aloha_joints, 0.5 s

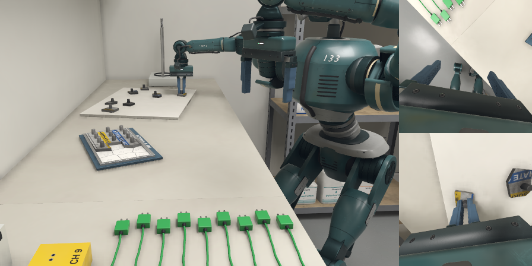R joints 74 122 -84 71 -80 86 -106, 83 -748 36, 0 -1 -100, 82 -57 0, 11. L joints 126 27 -105 81 -59 98 -128, 481 129 226, 0 0 -100, 0 -100 0, 110. Torso joints 244. Base. Camera 1087 655 391, -59 -74 -31, -78 62 0
[2.199, 0.467, -1.827, 1.407, -1.031, 1.706, -2.237, 1.00, 1.296, 2.130, -1.461, 1.244, -1.398, 1.496, -1.847, 0.10, 0.244, 0.000, 0.000, 0.000]

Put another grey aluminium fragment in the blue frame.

[2.198, 0.466, -1.827, 1.406, -1.031, 1.706, -2.237, 1.00, 1.244, 2.129, -1.347, 1.232, -1.388, 1.574, -1.805, 0.00, 0.244, 0.000, 0.000, 0.000]
